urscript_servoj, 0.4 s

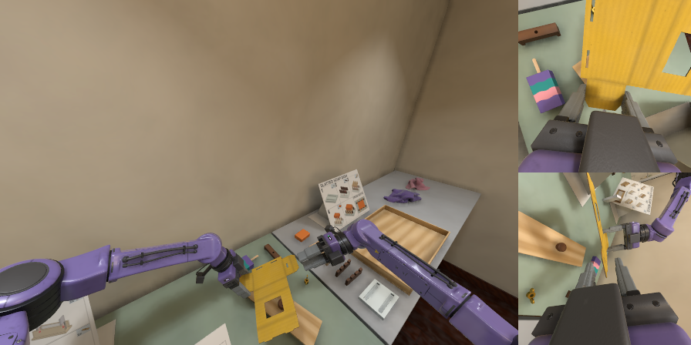R joints 69 47 112 77 -19 -89 -143, 560 -131 1090, -13 87 -47, -7 46 88, 38. L joints 101 38 64 94 -49 -53 -25, 544 68 996, 8 -49 -87, -99 -15 0, 65. Torso joints 834. Base. Camera 143 4 1586, 92 3 -39, 4 -100 0
servoj([1.2012, 0.8254, 1.9503, 1.3517, -0.3249, -1.5545, -2.4935]) # right
rq_move(151) # right
servoj([1.7637, 0.6684, 1.1196, 1.6453, -0.8541, -0.9215, -0.4409]) # left
rq_move(78) # left
set_torso([0.834])
set_base([0.000, 0.000, 0.0000])

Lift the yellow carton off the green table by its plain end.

servoj([1.1927, 0.8166, 1.9450, 1.3654, -0.3450, -1.5247, -2.4987]) # right
servoj([1.7629, 0.6679, 1.1188, 1.6452, -0.8533, -0.9220, -0.4411]) # left
rq_move(92) # left
set_base([0.000, 0.000, -0.0005])
